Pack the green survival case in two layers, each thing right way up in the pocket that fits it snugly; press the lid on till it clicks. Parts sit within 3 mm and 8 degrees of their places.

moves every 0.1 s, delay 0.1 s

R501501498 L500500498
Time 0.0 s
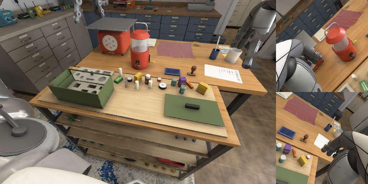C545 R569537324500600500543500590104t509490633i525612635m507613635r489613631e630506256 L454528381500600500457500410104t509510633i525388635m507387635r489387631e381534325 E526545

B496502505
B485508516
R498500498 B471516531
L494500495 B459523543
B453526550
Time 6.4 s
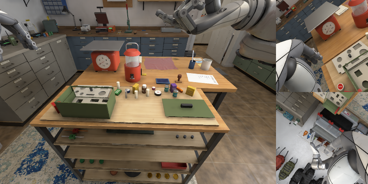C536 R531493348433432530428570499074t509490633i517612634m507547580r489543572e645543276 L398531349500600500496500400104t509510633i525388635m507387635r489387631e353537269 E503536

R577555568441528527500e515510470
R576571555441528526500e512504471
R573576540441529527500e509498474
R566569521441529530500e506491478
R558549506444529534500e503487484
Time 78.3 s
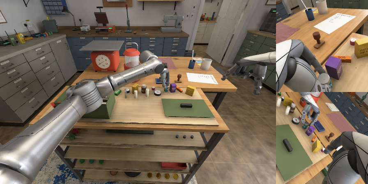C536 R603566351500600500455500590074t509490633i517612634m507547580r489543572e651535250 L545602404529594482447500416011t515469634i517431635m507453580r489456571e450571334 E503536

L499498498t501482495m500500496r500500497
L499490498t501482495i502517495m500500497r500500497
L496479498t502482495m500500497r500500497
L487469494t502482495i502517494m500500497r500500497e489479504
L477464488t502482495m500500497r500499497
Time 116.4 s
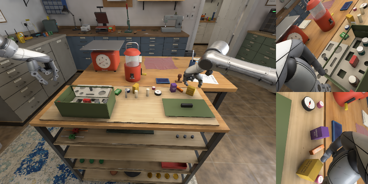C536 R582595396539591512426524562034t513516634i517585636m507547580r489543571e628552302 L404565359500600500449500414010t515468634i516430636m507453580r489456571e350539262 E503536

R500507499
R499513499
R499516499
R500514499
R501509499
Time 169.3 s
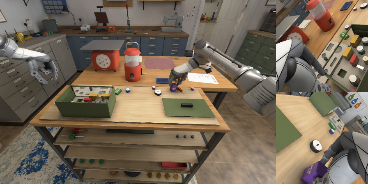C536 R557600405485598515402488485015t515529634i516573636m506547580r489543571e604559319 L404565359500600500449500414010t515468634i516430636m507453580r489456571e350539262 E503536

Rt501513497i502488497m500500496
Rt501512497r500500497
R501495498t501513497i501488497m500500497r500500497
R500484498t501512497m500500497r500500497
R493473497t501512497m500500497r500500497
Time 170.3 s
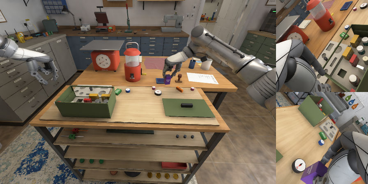C536 R542583401486598516402488487013t515530634i516571635m507547571r489545562e604553320 L404566358500600500449500414010t515468634i516430636m507453580r489456571e350540262 E503536

R448485487500502501500t500512497r500502499
R448486487500503501500t500512497m500501499e482488509
R447488487t500512497m500501499
R447489486500502500500t500512497
R446491486500502500500t500512497
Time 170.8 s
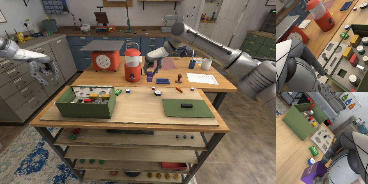C536 R514575395486598516401488491014t515530634i517571636m507549568r489547560e596548323 L404566359500600500449500414010t515468634i516430636m507453580r489456571e350539262 E503536

R446492486501503501500t500512497
R446493486t500512497e471490508
R446493486501502501500t500512497e467486508
R446494486500502500500t500512497
R446495486500503500500t500512497
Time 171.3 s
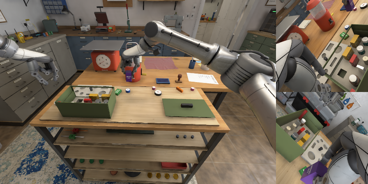C536 R485571388487598517401488495014t515530634i517571636m507549567r489547560e582543327 L404566358500600500449500414010t515468634i516430636m507453580r489456571e351539262 E503536

R446496486t500512497
R446497486501502501500t500512497
R446499486501502501500t500512497e457492502
R446500487501503501500t500512497e454489500
R446501486501503501500t500512497
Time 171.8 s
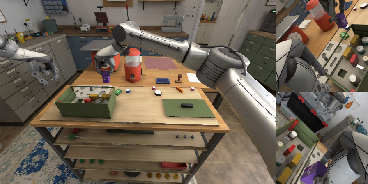C536 R453569381488598517401488500014t515530634i517571636m507549567r489547560e557539329 L405566359500600500449500414010t515468634i516430636m507453580r489456571e351540262 E503536

R446502486501503501500t500512497
R445504486t500512497
R446508487501502500500t500512497
R452517488501502500500t500512497e451503488
R463529490501502501500t500512497e463510491
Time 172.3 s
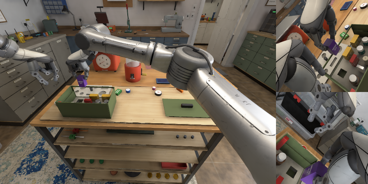C536 R426572375489598517401488504014t515530634i517571636m507549567r489547560e536538327 L405566359500600500449500414010t515468634i516430636m507453580r489456571e351540262 E503536

R478539494t500512497e479518495
R493544498t500512497
R500539499t500512497
R502529499t500512497
R502518498t500512497
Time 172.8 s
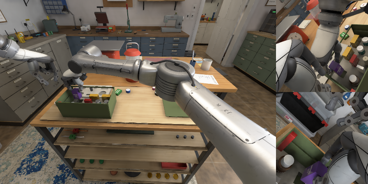C536 R418591373488598518401487505014t515530634i517571636m507549567r489547560e527547325 L405566359500600500449500414010t515468634i516431636m507453580r489456571e351540262 E503536

Rt500512497
Rt500512497
Rt499512497
R501500499t499512497
R501501499t499512497
R501502498500500499500t499512497
R502502498t499512497
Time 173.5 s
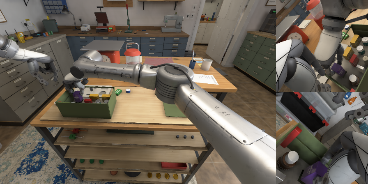C536 R418594373488598518401487505014t515530634i517571636m507549567r489547560e528550325 L405566359500600500449500414010t515468634i516431636m507453580r489456571e351540262 E503536

R502502498t499512497
R502503498t499512497
R501504498t499512497
R501504499t499512497
R501504499t499512497
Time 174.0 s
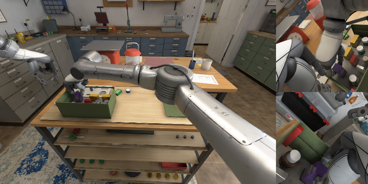C536 R418596373489598518401488505014t515530634i517571636m507549567r489547560e527551325 L405566359500600500449500414010t515468634i516431636m507453580r489456571e351540262 E503536

Rt499512497
Rt499512497
Rt499512497
Rt499512497
Rt499512497
R501502498t499512497
R501505498t499512497
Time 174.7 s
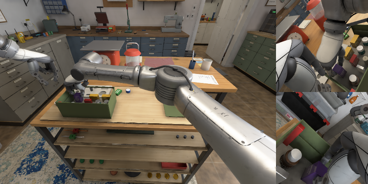C536 R418597373489598518401488505014t515530634i517571636m507549567r489547560e527552325 L405566359500600500449500414010t515468634i516431636m507453580r489456571e351540262 E503536

R501508498t499512497
R502508499t499512497
R502506499t499506498i501494498
Rt500501500i500499500
Rt500499500i500501500
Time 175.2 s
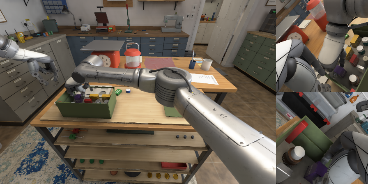C536 R418600373489598518401488505015t515529634i517571635m507549567r489547560e528554325 L405566359500600500449500414010t515468634i516431636m507453580r489456571e351540262 E503536

Ri500501500
Rt500499500i500501500
Ri500501500
Rt500498500i500503500
Ri500502500
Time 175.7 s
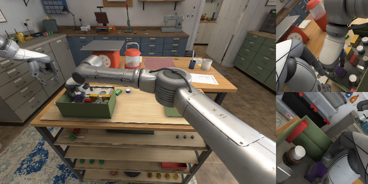C536 R418600373489598518401488505017t515528634i516574636m507549567r489547560e528554325 L405566359500600500449500414010t515468634i516431636m507453580r489456571e351540262 E503536

hold
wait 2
Ri500502500
R502495498
R503485498
R511474497500502499500m500500501r500499501e506479502
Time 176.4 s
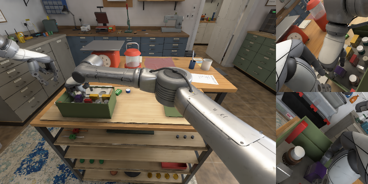C536 R419597373489598518401488505020t515526634i517576636m507549567r489547560e528552325 L405566359500600500449500414010t515468634i516431636m507453580r489456571e351540262 E503536

R524468496499504499500m500499506r500498505e523473505
R537468494499506500500i500499500m500498508r500499506
R547473494498508500500m500498508r500499506
R553479493498509499500m500500503r500499505 L503498503
R554482493498509499500m500500502r500499504 L506494510
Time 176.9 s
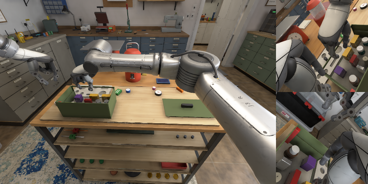C536 R435583371492598518402489515019t515526634i517576636m507546576r489545567e544542329 L405566359500600500449500414010t515468634i516431636m507453580r489456571e351540262 E503536

R554485493497509499500m500500502r500499503e550484499 L511496521500501500500
R555487493497509499500e549484496 L516502533
R556488493498508499500m500500502e549485493 L520510541
R557489492498508499500m500500502 L522516545
R557490492497509499500m500501502 L523522544501501501500
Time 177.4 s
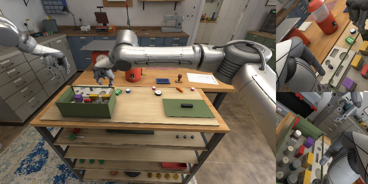C536 R466575367496599516406491532019t515526634i517576636m507546579r489543571e577534327 L413568377501600499448500415010t515468634i516431636m507453580r489456571e358551285 E503536

R556491492497509499500 L522527543
R556492492497509499500 L520532540
R556492492498509499500 L518536537501500500500
R557493492498509499500e544490477 L516541532
R556493492497509499500e542490475 L513544525
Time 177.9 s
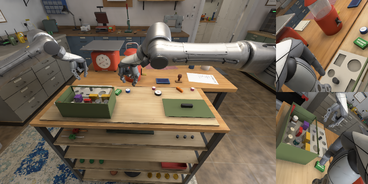C536 R495570364498599513412492547019t515526634i517576636m507547580r489543571e602531317 L422585398501600499447499415010t515468634i516431636m507453580r489456571e370563302 E503536

R556493492497509500500e540491473 L509542516t500502500i500498500
R556494492497509500500 L504534507501501500500
R557495493498509499500 L501522502
R558495493498509499500
R557495493498509500500 L500503499
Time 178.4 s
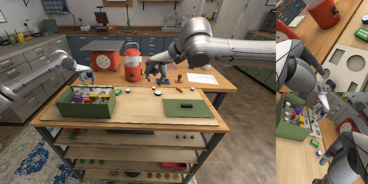C536 R521568361500600510420494560019t515526634i517576636m507547580r489543571e619529305 L424599402501600499446500416013t515470634i516429636m507453580r489456571e373570305 E503536

R557496492498509500500
R557497493497509500500e528494462
R557497493497509500500e525493461
R557497493498509499500e522495462
R556497493498509499500e520496462
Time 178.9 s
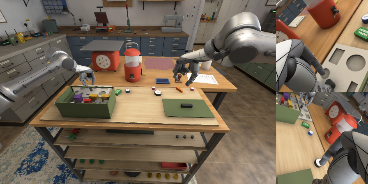C536 R550565357500600506431496572019t515526634i517576636m507547580r489543571e636527284 L424600403501600500446500416013t515470634i516429636m507453580r489456571e373570304 E503536

R556497493498509500500
R556498493498509500500
R556499492498509500500
R556500492498509500500
R554501493498509500500 L500500499
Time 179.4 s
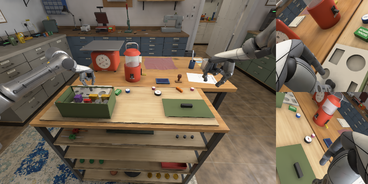C536 R580564354500600503444498583019t515526634i517576636m507547580r489543571e646526263 L424599403501600500446500416013t515470634i516429636m507453580r489456571e373570305 E503536

R553503493498508500500
R545505494499507500500
R533506495499506500500
R520505497
R508504498
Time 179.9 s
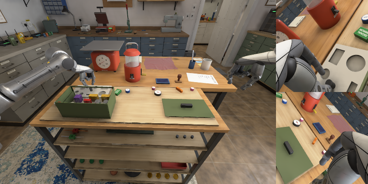C536 R603565351499600500455500589019t515526634i517576636m507547580r489543571e649526249 L424599403500600500446500416013t515470634i516429636m507453580r489456571e373570305 E503536

hold
hold
hold
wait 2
R498501499 L499500499
R497501499
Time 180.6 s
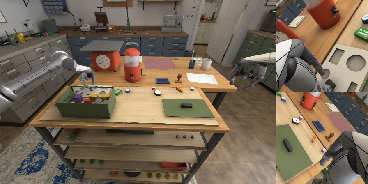C536 R604566351500600500455500589019t515526634i517576636m507547580r489543571e650526248 L424599403500600500446500416013t515470634i516429636m507453580r489456571e373570305 E503536

R498500499500501500500
L499501499
hold
hold
L499505499
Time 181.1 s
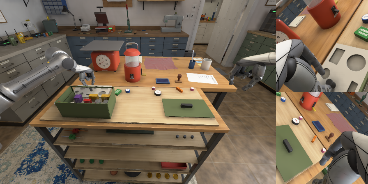C536 R603566351500600500456500590019t515526634i517576636m507547580r489543571e649526248 L424599403500600500446500416013t515470634i516429636m507453580r489456571e373570305 E503536

L499510499
L500513499
L500513499
L500512499
L500510499
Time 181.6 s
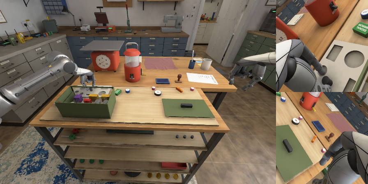C536 R603566351500600500456500590019t515526634i517576636m507547580r489543571e650526248 L424604403500600500446500416013t515470634i516429636m507453580r489456571e373573304 E503536

L500506499
hold
hold
Lt500496500i500505500
Lt501495500i500506500
Lt501495500i501507500
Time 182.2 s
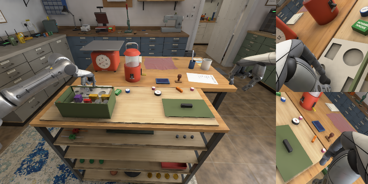C536 R603566351500600500456500590019t515526634i517576636m507547580r489543571e649526248 L424606403500600500446500416010t515468634i516432636m507453580r489456571e373574304 E503536

Lt501496500i501507500
Lt500499500i500503499
Lt501490497i502512496m500500498r500500499
Lt502479492i504521491m500500496r500500497
Lt503471488i505527487
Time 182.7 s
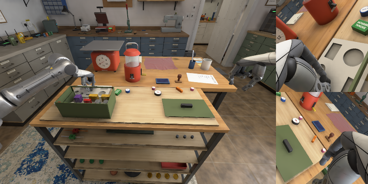C536 R603566351500600500456500590019t515526634i517576636m507547580r489543571e650526248 L424607403500600500446500416003t516465634i518438636m507453578r489456570e373574304 E503536

L500495499t503473489m500500497r500500497
L499485499t502476491i503524490m500500497r500500497
L499471499t501485495i501515494m500500497r500500497
L500458499t501487496i501513495m500500497r500500497
L501450497t502484495i503517494m500500497r500499497e503470508
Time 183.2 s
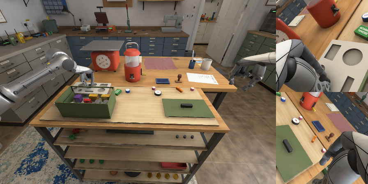C536 R603566351500600500456500590019t515526634i517576636m507547580r489543571e650526248 L424596403500600500446500416003t516464634i517437635m507453574r489456565e373569305 E503536

L501446494t502481493i504520492m500500497r500499497
L504451484t502478492i504522491m500500497r500499497
L509461469t503476491i504525489m500500497r500499498
L513472457t503474490i504527487m500499497r500499498
L515481450t503474489r500499499
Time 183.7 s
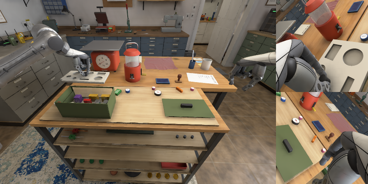C536 R603566351500600500456500590019t515526634i517576636m507547580r489543571e649526248 L427574394500600500446500416002t516464634i517438635m507453569r489455561e371559304 E503536

L516489448t503474489m500499499r500499499
L516495447t503473490
L514503452t503474490
L511510462499501500500t503474490
L507516475t503474490
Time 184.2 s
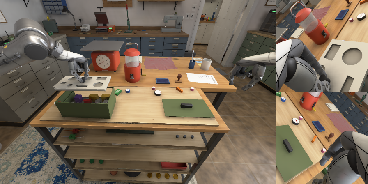C536 R603566351500600500456500590019t515526634i517576636m507547580r489543571e650526248 L435571369500600501446501416003t516463634i517438635m507451568r489454560e361555292 E503536

L503519489t503474490
L501515497t503474490
L500508499t503474490
Lt503474490
Lt503474490
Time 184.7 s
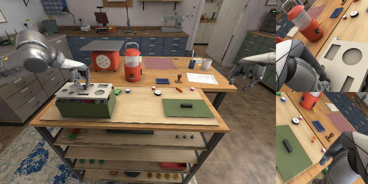C536 R603566351500600500456500590019t515526634i517576636m507547580r489543571e650526248 L436577365500600500446500416003t516463634i517438635m507451568r489454560e359557288 E503536

Lt503474490
L500501499500501500500t503474490
L499503499500503500500t503474490
L499504499500504500500t503474490
L499505499t503474490
L500505499t503474490
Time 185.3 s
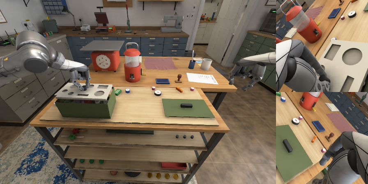C536 R603566351500600500456500590019t515526634i517576636m507547580r489543571e650526248 L436578365500600500442500418003t516463634i517438635m507451568r489454560e359557288 E503536

L500505498t503474490
L500504499t503474490
L500504499t503474490
L501503500t503474490
L502501501t503474490
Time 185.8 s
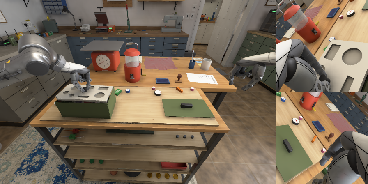C536 R603566351500600500456500590019t515526634i517576636m507547580r489543571e650526248 L436581365500600500442500418003t516463634i517438635m507451568r489454560e359559288 E503536

L502501501501500500500t503474490
L500502499502500499500t503474490
L499504497503500498500t503474490
L499504497503500498500t503473490
L499504498502500499500t503473490
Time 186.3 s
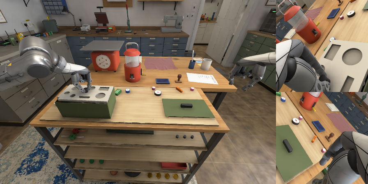C536 R603566351500600500456500590019t515526634i517576636m507547580r489543571e650526248 L436582365502600503442503418003t516464634i517438635m507451568r489454560e358560286 E503536

L499504498502500499500t503473490
R500501499 Lt503474489
L500501499t503473489
Lt503474489
Lt503474489
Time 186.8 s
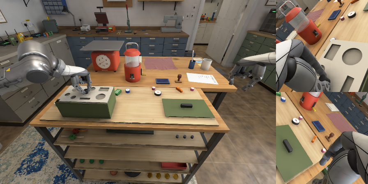C536 R603566351500600500456500590019t515526634i517576636m507547580r489543571e650526248 L436583365503600505442506418002t516463634i517438635m507451568r489454560e357561285 E503536

Lt503474489
L500502498t503474490
L499504498t503474490
L499507499t503474490
L500509499t503474490
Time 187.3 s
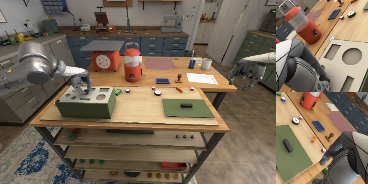C536 R603566351500600500456500590019t515526634i517576636m507547580r489543571e650526248 L436585365503600505442506418003t516463634i517438635m507451568r489454560e357561284 E503536

L500510499t503474490
L499510499t503474490
L499509498t503474490
L500507498t503474490
L500504499t501486496i502514495
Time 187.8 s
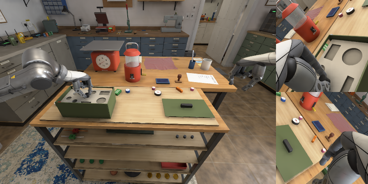C536 R603566351500600500456500590019t515526634i517576636m507547580r489543571e650526248 L436589365503600505442505418003t516464634i517438635m507451568r489454560e357563283 E503536

L500502499t500499500i500501500
Lt500501500i500499500
hold
Lt500500499i500500499
Lt500500499i500500499
Lt499504500i499495500m500500501r500500501
